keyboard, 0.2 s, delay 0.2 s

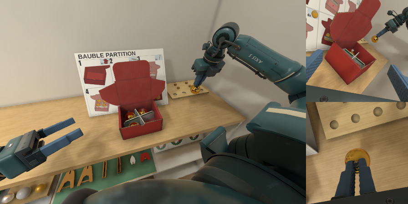R 218 243 442, -6 96 28, 97 -1 24, 9. L -233 244 182, 68 7 73, 70 -35 -62, 110. Base. Camera 1208, 0 63 77, 100 0 0

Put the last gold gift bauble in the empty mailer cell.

R> a33 r3 s30 q1 x3
